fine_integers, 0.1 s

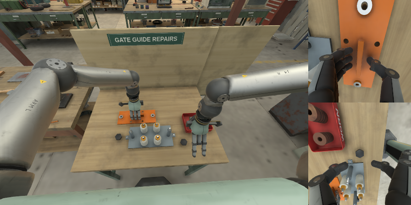R 362 -217 971, 0 0 -100, -100 1 0, 53, tips 0 -36 133, 23 100 131, 0 35 135, -23 102 129. L 570 92 871, -8 2 -100, 100 0 -8, 35, tips 0 27 145, 23 -25 147, 0 -26 147, -23 -25 147. Base. Camera 133 -6 1523, 64 -4 -77, -6 -100 0
36230,-21724,97085,22124,-22273,-66,5306,0,-3620,13279,2303,10047,13112,0,3456,13462,-2303,10227,12946,56953,9173,87087,-21768,-21655,680,3473,0,2689,14481,2303,-2532,14681,0,-2554,14688,-2303,-2530,14688,0,0,0

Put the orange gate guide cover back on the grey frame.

36225,-21742,97080,22115,-22278,-64,5323,0,-3633,13272,2303,10328,12836,0,3487,13469,-2303,10222,12995,56889,9217,87098,-21772,-21659,691,3260,0,2589,14481,2303,-2332,14681,0,-2354,14688,-2303,-2330,14688,-12,12,3
